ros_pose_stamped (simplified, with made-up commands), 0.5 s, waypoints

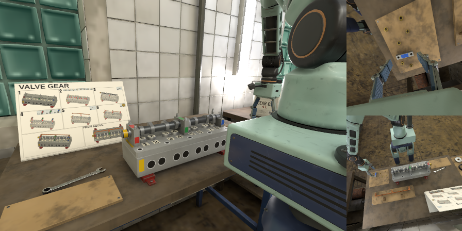R 354 -389 918, 0 1 -100, 99 -11 0, 84. Base. Camera -89 393 1159, 81 -52 -27, -53 -85 2
pose: {position: {x: 0.3544, y: -0.3889, z: 0.9180}, orientation: {x: -0.743, y: -0.669, z: -0.003, w: 0.004}}
gripper: {position: 0.0843}
base: {forward: 0.0000, left: 0.0000, turn_left: 0.000}

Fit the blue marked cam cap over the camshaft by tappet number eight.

pose: {position: {x: 0.3537, y: -0.3959, z: 0.8593}, orientation: {x: -0.744, y: -0.669, z: -0.002, w: -0.002}}
